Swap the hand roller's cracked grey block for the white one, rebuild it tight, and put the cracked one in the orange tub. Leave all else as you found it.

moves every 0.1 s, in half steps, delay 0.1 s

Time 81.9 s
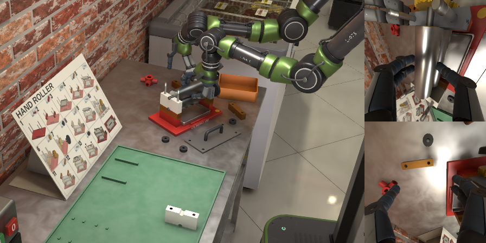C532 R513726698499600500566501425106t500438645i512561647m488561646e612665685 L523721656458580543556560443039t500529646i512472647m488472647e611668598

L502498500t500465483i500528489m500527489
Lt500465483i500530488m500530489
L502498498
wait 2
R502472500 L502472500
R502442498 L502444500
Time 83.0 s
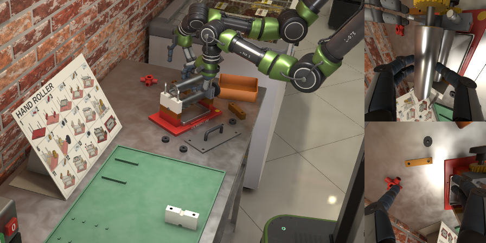C532 R513716698499600500566501425106t500438645i512561647m488561646e612665685 L523712656458580543556560443037t500527644i512473647m488473646e611668598

R565434422 L471440393502500510500
R576460408 L466454376502500512500
R584482398 L464464366503500514500
R584492398 L463470362501500516500
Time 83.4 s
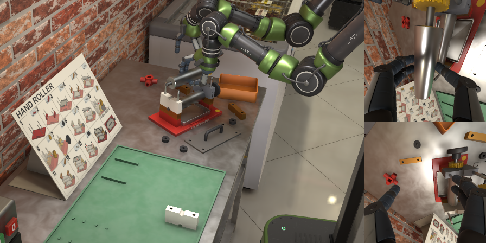C532 R521704689499600500566501425106t500438645i512561647m488561646e618668681 L519702643455578544553563443037t500527644i512473647m488473646e611669593

R576496408 L462474363501500516500
R565494424 L461480361501500516500
R544496451 L461490361501500516500
R525500473 L461498361501500516500
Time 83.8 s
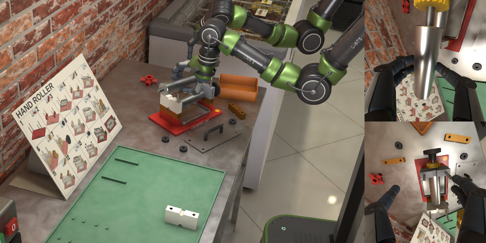C532 R532703674499600501566501425106t500438645i512561647m488561646e626672677 L513699622449573545548568444037t500527644i512473647m488473646e612671585

R510502490 L461508361501500518500
L462514363501500518500
L462520363501498518500
R504500501 L464520366501498516500
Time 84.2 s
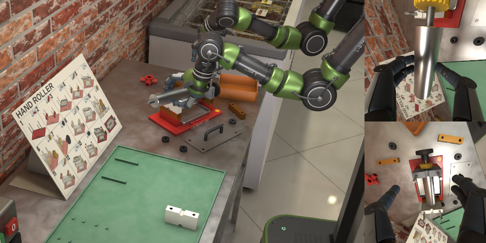C532 R535703671499600500566501425106t500438645i512561647m488561646e628673676 L506700601443568546542572445037t500527644i512473647m488473646e613672578

L469520380501498514500
L475514399500500512500
L483508432
hold
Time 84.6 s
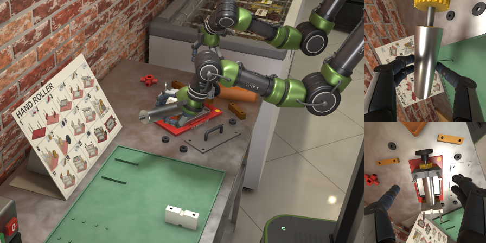C532 R535703671499600500566501425106t500438645i512561647m488561646e628673676 L500703582438563547536576445037t500527644i512473647m488473646e613672572

hold
hold
L504494501500498502500
hold
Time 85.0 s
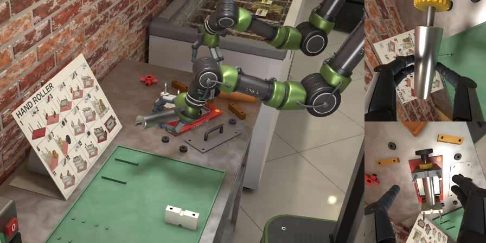C532 R535703671500600500566501425106t500438645i512561647m488561646e628673676 L498704578437562547535576445037t500527644i512473647m488473646e612672571

hold
hold
hold
L505494503
R503498504 L505494505
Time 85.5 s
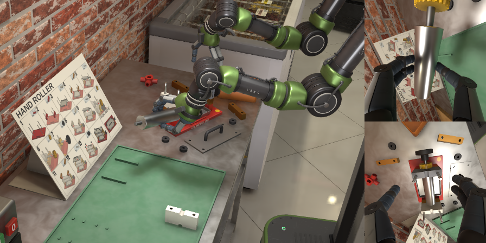C532 R535703671500600500566501425106t500438645i512561647m488561646e628673676 L498704577436562546535577446037t500527644i512473647m488473646e613672571

hold
hold
L502494502
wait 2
R506524499500498500500
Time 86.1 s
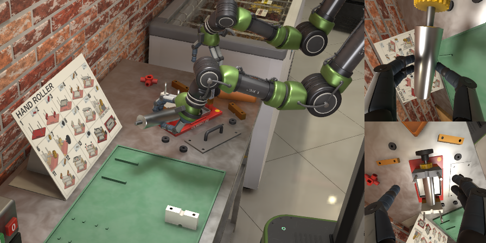C532 R535703671499600500566501425106t500438645i512561647m488561646e628673676 L498704578436562546535576446037t500527644i512473647m488473646e613672571

R507548497
R507572497
R506582499
R502582502
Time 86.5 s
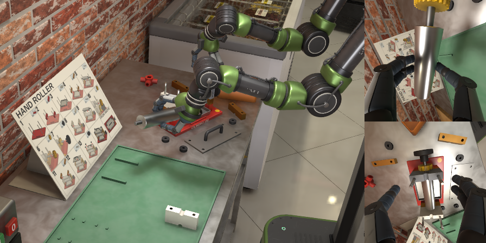C532 R536710670500600501567501426106t500438645i512561647m488561646e630674677 L498704578436562546535576446037t500527644i512473647m488473646e613672571

R499578506
R499556506
hold
hold
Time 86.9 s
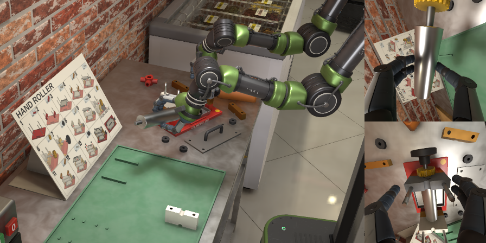C532 R535722671500600501567500426106t500438645i512561647m488561646e631674677 L498704578436562546535576446037t500527644i512473647m488473646e613672571

Rt500505500i500496500m500495500 Lt500466484m500530488
Rt500506500i500495500m500494500
R502500502t500506500i500495500m500494500
Rt500506500i500495500m500494500
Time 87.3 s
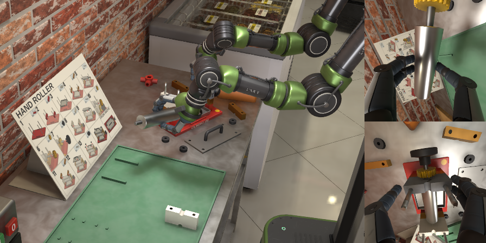C532 R535723671500600500567501426098t500443645i512558647m488557646e632674677 L498704578436562546535577446037t500527644i512473646m488473646e613672571

Rt500506500i500500501m500499500
Rt500506500i500501500
Rt500506500
Rt500506501
Rt500501500i500499500m500497500
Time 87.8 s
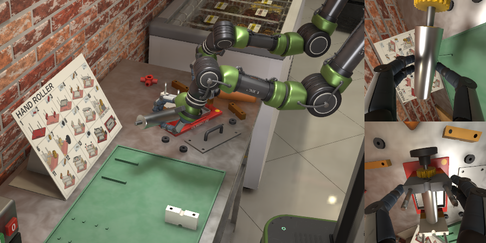C532 R535723671500600500567501426089t500451645i512558647m488557646e632674677 L498704578436562546535576446037t500527644i512473646m488473646e613672571

Rt500507500i500493501m500491501
Rt500514499i500487501m500485501
Rt500519498i500484501m500483501
hold
R504500501t500520498i500481500m500487500
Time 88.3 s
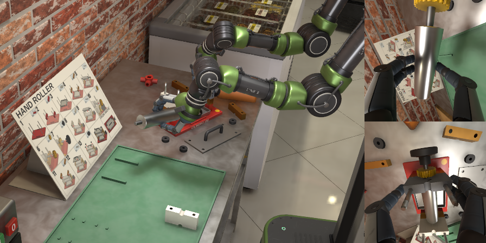C532 R535723671500600500567501426083t500453645i512557647m488551647e631674677 L498704578436562546535577446037t500527644i512473646m488473646e613672571

Rt500520498i500480500m500492500
hold
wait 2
R506480501
R506460501
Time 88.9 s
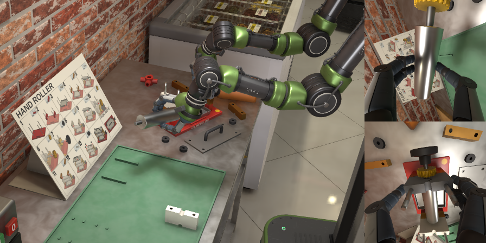C532 R535723671500600500567501425081t500454645i512557646m488547647e631674677 L498704578436562546535576446037t500527644i512473646m488473646e613672571

R504442501
R506432501
R506428501
R506428501
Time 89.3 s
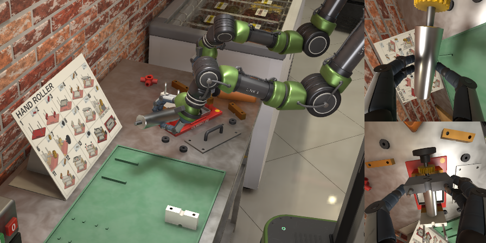C532 R535715671499600501567501425081t500454645i512557646m488547647e631674677 L498704578436562546535576446037t500527644i512473646m488473646e613672571

R504428501
R504428501
R504426501
R509428504
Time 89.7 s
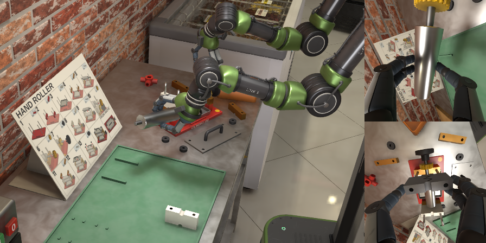C532 R535706671499600501567501425081t500454645i512557646m488547647e629673677 L498704578436562546535576446037t500527644i512473646m488473646e613672571

R527444523500494498500
R547466546500490498500
R570500570500486498500i500477501m500495500
R588530587500484500500
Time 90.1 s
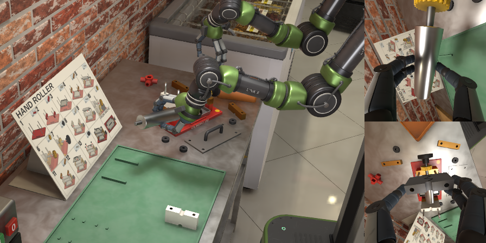C532 R539697674500600501569500427080t500455645i512558646m488546647e629673677 L498704578436562546535577446037t500527644i512473646m488473646e613672571

R598552597500484500500
R603562600500484500500
R603566600500482500500
R603568600500482500500
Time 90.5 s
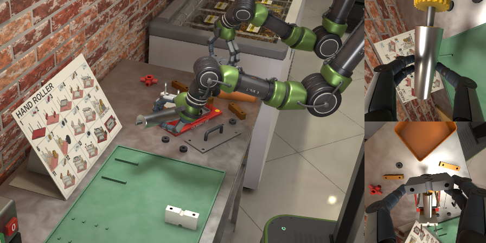C532 R553705689500600500575500434079t500455645i512558646m488546647e645678683 L499704578436562546535577446037t500527644i512473646m488473646e613672571

R603570600500482500500
R600572595500482500500
R582576576500484500500
R557576552500486500500
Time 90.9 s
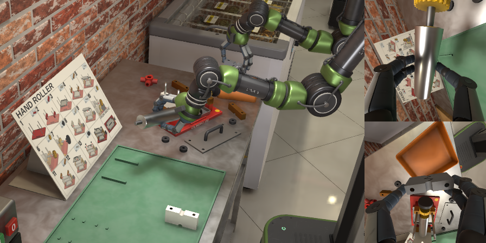C532 R566714702500600500580500440079t500456645i512558646m488546647e664680685 L498704578436562546535577446037t500527644i512473646m488473646e613672571

R532558529
R517534513
hold
hold
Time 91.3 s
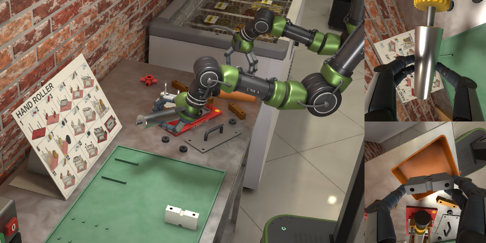C532 R573724708500600500584499445079t500456645i512558646m488546647e672679683 L498704578436562546535576446037t500527644i512473646m488473646e613672571

hold
hold
R501516504502502502500
R501536506504502501500
R501554506506504501500
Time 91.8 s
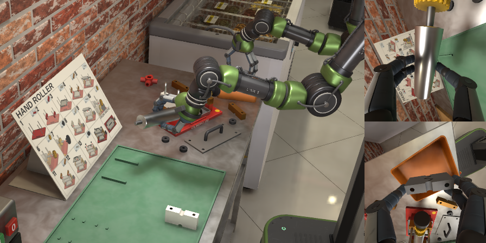C532 R573725709500600500584500445079t500456645i512558646m488546647e672679683 L498704578436562546535576446037t500527644i512473646m488473646e613672571

R501560504
R502560502
R502558500
R502546502500500500500i500475501
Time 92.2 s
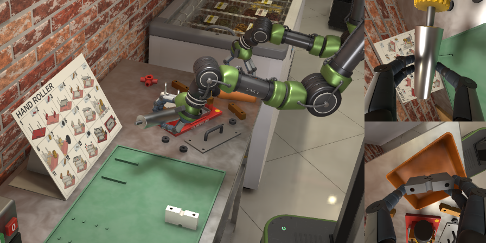C532 R573734709500600503583501444079t500456645i512559646m488545647e673679683 L498704578436562546535576446037t500527644i512473646m488473646e613672571

R502532502t500513499i500481501m500497500
Rt500504500i500494501m500499500
Rt500499500i500501500m500501500
R502500500t500498500i500502500m500503500
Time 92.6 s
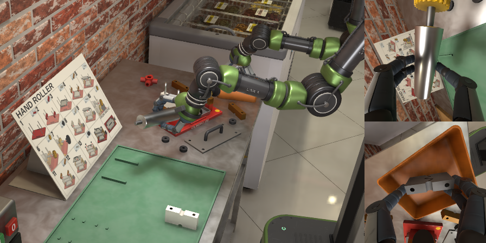C532 R573740709500600503583501444079t500456645i512559646m488545647e672679683 L498704578436562546535576446037t500527644i512473646m488473646e613672571

Rt500497500i500503500m500504500
Rt500496500i500504500m500505500
Rt500484500i500510500m500514500
Ri500507500
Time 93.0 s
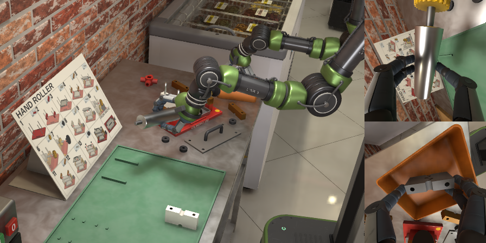C532 R572740709500600503583501444086t500452645i512563646m488549647e672679683 L498704578436562546535576446037t500527644i512473646m488473646e613672571

Rt500490500i500502500
Ri500496500 Lt500465485i500530488m500531487
Ri500494500
R506498499i500493500
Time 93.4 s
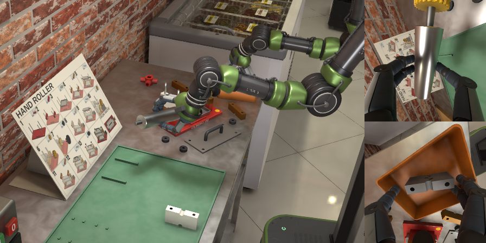C532 R572740709500600503583501444109t500438645i512568646m488560647e672679683 L498704578436562546535576446037t500527645i512473646m488473646e613672571

R508494498
R508468498
R507440495
R506410478500498500500
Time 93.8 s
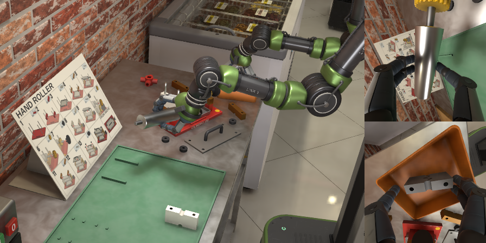C532 R573739709500600503583501444106t500438645i512561646m488561647e673679683 L498704578436562546535576446037t500528645i512474646m488474646e613672571

R507400454500496500500
R510420417498492500500
R514450383498492500500
R516480360498490500500
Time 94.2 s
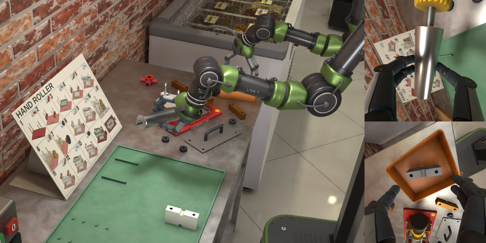C532 R574726704500600503584502445106t500438645i512561646m488561647e674679683 L498704578436562546535576446037t500528645i512474646m488474646e613672571

R516496350498490500500
R515502346498490500500
R515506346498490498500
R507506346498490498500
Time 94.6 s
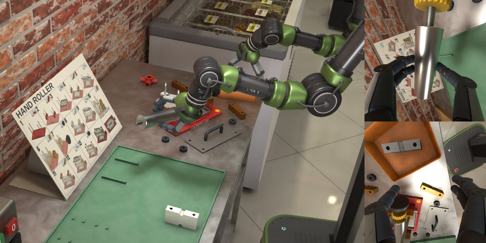C532 R576724682500600503586502450106t500438645i512561646m488561647e676679687 L498704578436562546535576446037t500528645i512474646m488474646e613672571

R495506346498490500500
R477506348498490500500
R459506351496490501500
R440504359496488501500
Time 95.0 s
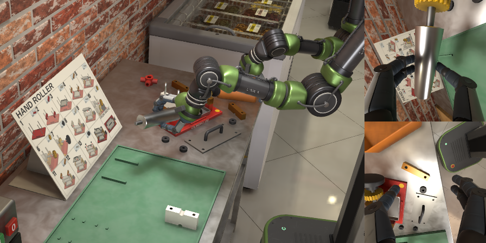C532 R575725659499600503589502454106t500438645i512561646m488561647e668680687 L498704578436562546535576446037t500528645i512474646m488474646e613672571

R425504366496488499500
R416504371498488500500
R411504375498490500500
R409502377498490500500
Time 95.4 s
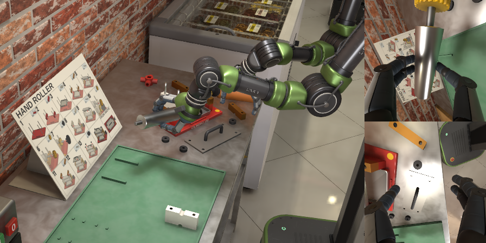C532 R565726638500600502591501460106t500438645i512561646m488561647e653679678 L498704578436562546535576446037t500528645i512474646m488474646e613672571

R410502381498490500500
R418500391498490500500
R432500409
R456498439496494503500
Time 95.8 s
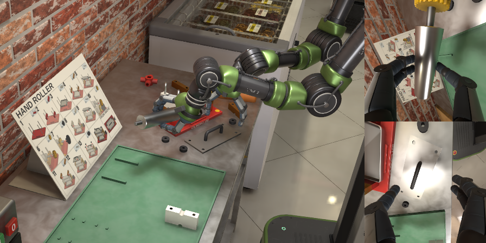C532 R551727619500600501593500464106t500438645i512561646m488561647e636674665 L498704578436562546535576446037t500528645i512474646m488474646e613672571

R478498468
R494498489498498502500
hold
hold
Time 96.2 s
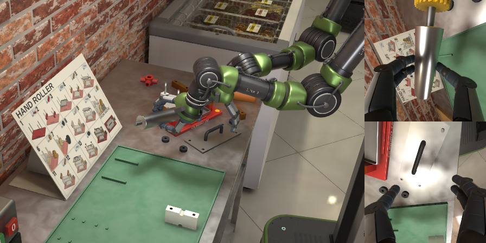C532 R545727611500600501594501467106t500438645i512561646m488561647e630670659 L498704578436562546535577446037t500528645i512474646m488474646e613672571

hold
hold
B501504500
B502511500
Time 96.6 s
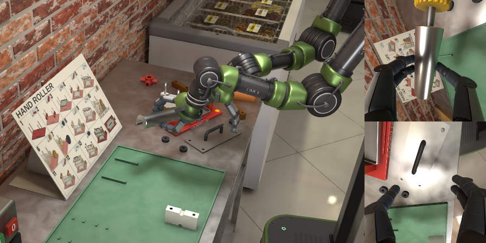C532 R545727611499600501594501467106t500438645i512561646m488561647e630670659 L498704578436562546535577446037t500528645i512474646m488474646e613672571

R502498500 B504520500
B505529500
B506537500
B508544500
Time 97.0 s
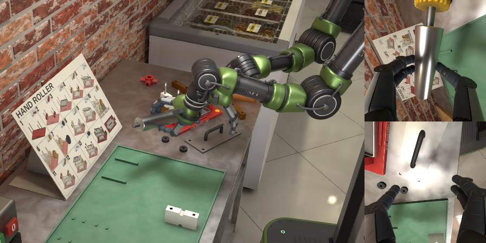C532 R543727605499600500594501467106t500438645i512561646m488561647e628670652 L497704572436562546535576445037t500528645i512474646m488474646e611672564

B509549500
B510554500
B511559500
B512563500
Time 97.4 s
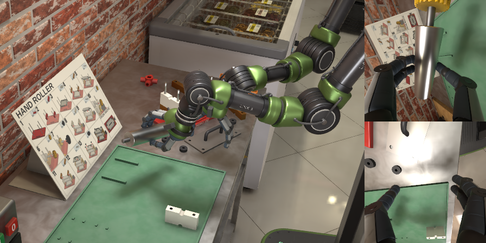C532 R537727585499600501594501467106t500438645i512561646m488561647e622670633 L491704552436562546535576446037t500528645i512474646m488474646e605672545

B512565500
B512566500
B512566500
B512565499
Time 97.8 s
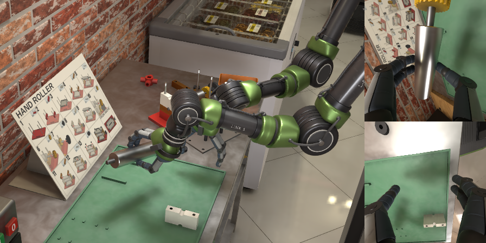C532 R529727560499600501594501467106t500438645i512561646m488561647e614670607 L483704526436562546535577446037t500528645i512474646m488474646e597672520

B511563499
B510560500
B510555500
B509550500
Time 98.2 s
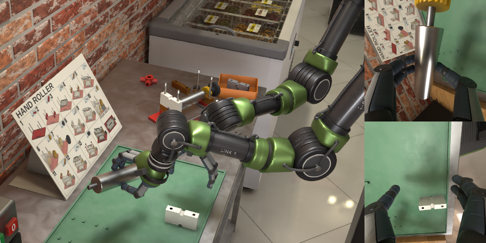C532 R521727535499600501594501467106t500438645i512561646m488561647e607670582 L475704501436562546535577446037t500528645i512474646m488474646e590672494

B508543500
B506536500
B505529500
B504521500
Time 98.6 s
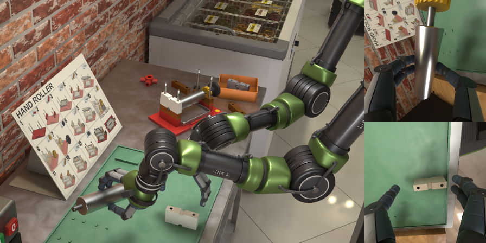C532 R516727516499600501594501467106t500438645i512561646m488561647e602670565 L469704483436562547535577446037t500528645i512474646m488474646e584672477

B503512500
hold
hold
hold
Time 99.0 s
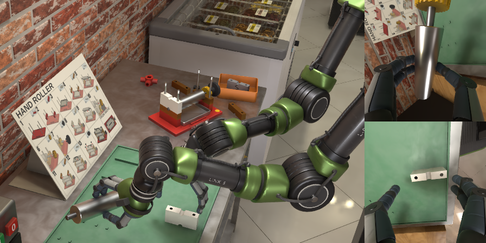C532 R514727511499600501594501467106t500438645i512561646m488561647e600670559 L468704478436562547535577446037t500528645i512474646m488474646e582672471

hold
hold
hold
hold
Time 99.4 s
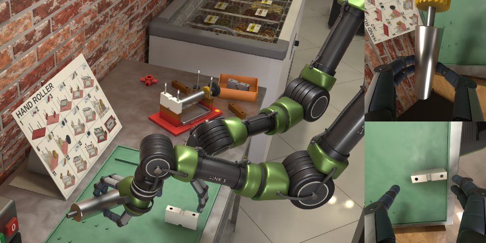C532 R514727512499600501594501466106t500438645i512561646m488561647e600670559 L468704478436562546535576446037t500528645i512474646m488474646e582672471

hold
hold
R511520504 L505494503
R519544502498500500500
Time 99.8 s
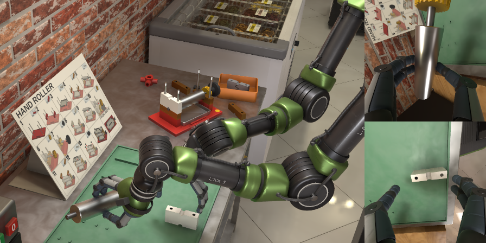C532 R514727511499600501594501467106t500438645i512561646m488561647e600670559 L468704478436562546535577446037t500528645i512474646m488474646e582672471

R516564501
R509570502
R501552504
hold
